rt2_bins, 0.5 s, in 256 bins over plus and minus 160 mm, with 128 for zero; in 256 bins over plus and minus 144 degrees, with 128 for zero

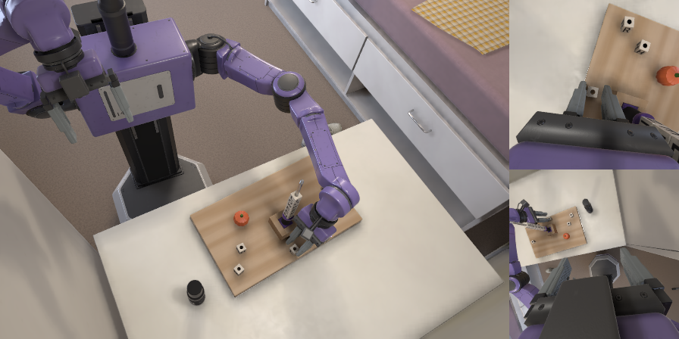R 428 -101 473, 38 10 -92, 2 -99 -10, 94. L 682 255 75, 11 -42 -90, -97 -26 0, 30. Base. Camera 895 -52 1042, -42 27 -87, 41 91 8

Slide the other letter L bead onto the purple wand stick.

0 128 128 128 128 128 128 0 128 128 124 128 128 128 173 128 128 128
